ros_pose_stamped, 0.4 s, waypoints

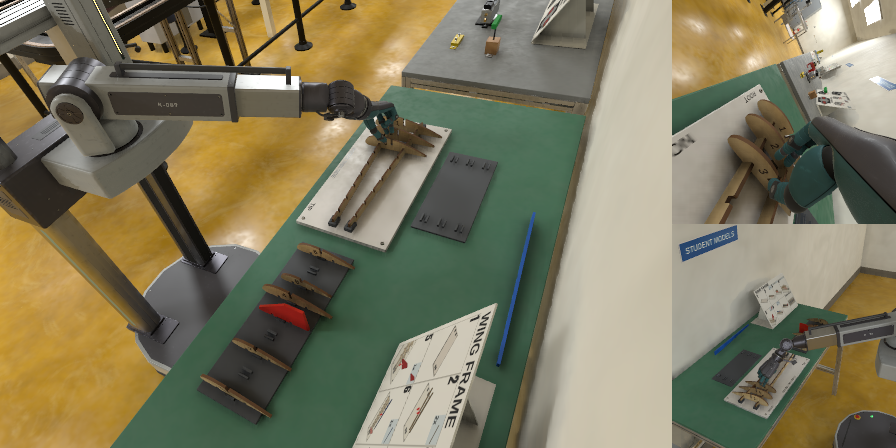R 652 410 57, 40 4 -91, 5 100 7, 24, tips 15 28 122, 24 67 123, 6 67 123, -9 31 78, -18 33 70. Base. Camera 1014 -538 794, -36 57 -74, 90 41 -12
pose: {position: {x: 0.6521, y: 0.4103, z: 0.0572}, orientation: {x: 0.030, y: 0.978, z: 0.029, w: 0.204}}
gripper: {position: 0.0245}
thumb: {thumb_x: 0.0151, thumb_y: 0.0278, thumb_z: 0.1224}
index: {index_x: 0.0241, index_y: 0.0672, index_z: 0.1235}
middle: {middle_x: 0.0062, middle_y: 0.0673, middle_z: 0.1227}
ring: {ring_x: -0.0086, ring_y: 0.0315, ring_z: 0.0783}
little: {little_x: -0.0182, little_y: 0.0326, little_z: 0.0697}
base: {forward: 0.0000, left: 0.0000, turn_left: 0.000}

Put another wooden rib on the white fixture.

pose: {position: {x: 0.6498, y: 0.3387, z: 0.0830}, orientation: {x: 0.030, y: 0.980, z: 0.027, w: 0.197}}
gripper: {position: 0.0099}
thumb: {thumb_x: 0.0156, thumb_y: 0.0351, thumb_z: 0.1203}
index: {index_x: 0.0231, index_y: 0.0603, index_z: 0.1224}
middle: {middle_x: 0.0062, middle_y: 0.0633, middle_z: 0.1222}
ring: {ring_x: -0.0089, ring_y: 0.0308, ring_z: 0.0769}
little: {little_x: -0.0182, little_y: 0.0327, little_z: 0.0701}
base: {forward: -0.0001, left: 0.0005, turn_left: 0.000}
